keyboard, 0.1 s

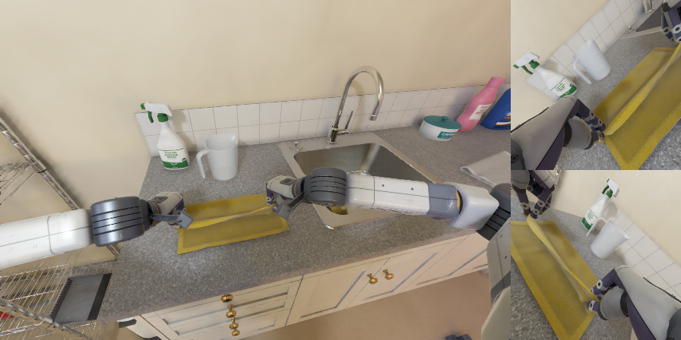R 56 456 390, -10 99 14, -59 -17 79, 0, tips 15 38 126, 26 49 125, 7 50 127, -10 43 56, -22 42 51. L -210 453 333, 1 99 14, -4 14 -99, 0, tips 14 -37 126, 24 -50 126, 8 -51 127, -10 -43 56, -22 -42 51. Base. Head -11 39. Camera 506, 0 63 78, 100 0 0

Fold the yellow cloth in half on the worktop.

R> d2 f2 s7 i3 j2 L> d2 f1 s7 i2
